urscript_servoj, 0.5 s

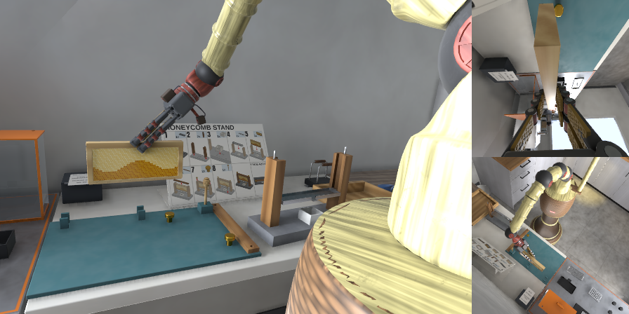R joints 19 49 11 72 54 60 -121, 787 -52 1096, 25 65 -72, -93 36 0, 22. Torso joints 387. Base. Camera 23 361 1272, 67 -70 -24, -71 -70 7
servoj([0.3291, 0.8467, 0.1968, 1.2520, 0.9351, 1.0527, -2.1069])
rq_move(212)
set_torso([0.387])
set_base([0.000, 0.000, 0.0000])

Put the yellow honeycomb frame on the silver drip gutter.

servoj([0.4789, 0.7496, 0.1891, 1.2979, 0.8393, 1.1976, -2.1481])
rq_move(254)
set_base([0.000, 0.000, 0.0001])
